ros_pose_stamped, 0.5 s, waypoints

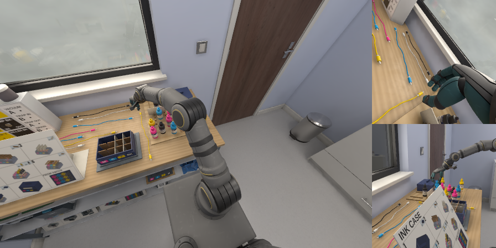R 644 233 179, 12 8 -99, 88 45 14, 19, tips 13 23 105, 20 56 105, 5 55 106. Base. Camera 12 134 710, 59 -21 -78, -33 -94 0
pose: {position: {x: 0.6443, y: 0.2330, z: 0.1786}, orientation: {x: 0.518, y: 0.852, z: 0.064, w: 0.030}}
gripper: {position: 0.0194}
thumb: {thumb_x: 0.0130, thumb_y: 0.0235, thumb_z: 0.1046}
index: {index_x: 0.0201, index_y: 0.0556, index_z: 0.1053}
middle: {middle_x: 0.0052, middle_y: 0.0555, middle_z: 0.1056}
base: {forward: 0.0000, left: 0.0000, turn_left: 0.000}

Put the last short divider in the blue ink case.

pose: {position: {x: 0.7178, y: 0.1714, z: 0.1311}, orientation: {x: 0.679, y: 0.729, z: 0.063, w: 0.055}}
gripper: {position: 0.0196}
thumb: {thumb_x: 0.0129, thumb_y: 0.0228, thumb_z: 0.1048}
index: {index_x: 0.0199, index_y: 0.0560, index_z: 0.1056}
middle: {middle_x: 0.0052, middle_y: 0.0556, middle_z: 0.1055}
base: {forward: 0.0000, left: 0.0002, turn_left: 0.000}
